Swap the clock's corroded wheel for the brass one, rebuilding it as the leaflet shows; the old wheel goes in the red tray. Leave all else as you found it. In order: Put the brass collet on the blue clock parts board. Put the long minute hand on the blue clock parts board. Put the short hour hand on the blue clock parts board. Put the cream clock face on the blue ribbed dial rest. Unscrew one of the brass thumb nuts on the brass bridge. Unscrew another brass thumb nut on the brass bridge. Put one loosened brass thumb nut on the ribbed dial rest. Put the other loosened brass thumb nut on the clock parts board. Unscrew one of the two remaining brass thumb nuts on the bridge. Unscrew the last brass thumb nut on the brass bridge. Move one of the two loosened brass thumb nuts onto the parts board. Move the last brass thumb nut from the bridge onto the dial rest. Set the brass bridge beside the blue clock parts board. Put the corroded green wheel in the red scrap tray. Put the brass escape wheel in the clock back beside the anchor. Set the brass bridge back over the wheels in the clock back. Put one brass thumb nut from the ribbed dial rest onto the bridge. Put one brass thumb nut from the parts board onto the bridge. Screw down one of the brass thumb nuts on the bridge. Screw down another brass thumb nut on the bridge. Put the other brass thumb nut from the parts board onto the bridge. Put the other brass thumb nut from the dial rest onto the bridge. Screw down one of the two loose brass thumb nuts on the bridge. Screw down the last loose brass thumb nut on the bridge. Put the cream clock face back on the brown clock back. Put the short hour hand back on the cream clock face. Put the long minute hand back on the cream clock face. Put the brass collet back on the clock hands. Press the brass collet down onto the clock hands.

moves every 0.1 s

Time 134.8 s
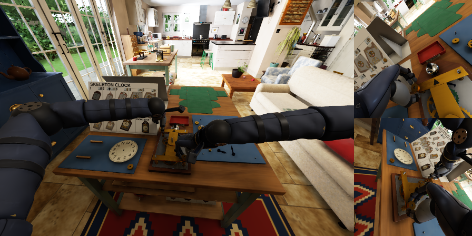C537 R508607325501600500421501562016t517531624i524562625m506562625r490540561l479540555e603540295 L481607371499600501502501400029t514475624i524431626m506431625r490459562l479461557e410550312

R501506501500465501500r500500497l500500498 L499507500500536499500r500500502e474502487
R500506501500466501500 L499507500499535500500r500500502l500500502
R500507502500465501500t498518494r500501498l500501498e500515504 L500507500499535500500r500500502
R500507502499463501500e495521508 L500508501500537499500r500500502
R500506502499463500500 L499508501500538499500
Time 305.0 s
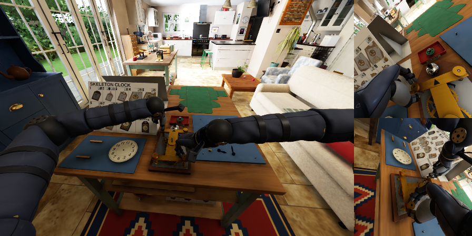C537 R508606325500600500432501573016t515531624i524563626m505562625r490542556l478542551e604543295 L481606370501600500518500402028t515475624i524432625m507431625r490460566l479461560e409561312

R499507500500543500500 L500507500500456501500
R499507500500549500500 L500508500499450500500e545501515
R499506500501553499500r500501500 L501508500499446500500e549489514
R499505501501552499500 L501508500499448501500
R499504500500543499500e458497515 L500507500499457501500e541476506
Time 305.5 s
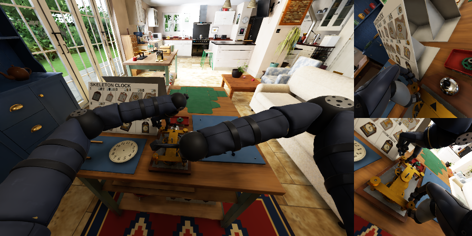C537 R508607325499600500513500599015t515531624i524562625m505562625r490543556l478542551e586542305 L481607371500600500588499453028t515475624i524432625m507431625r490460566l479461560e431560319

R499504500500524499500 L500508499499476501500e524476502
L499504500
L500507498500499500500
hold
hold
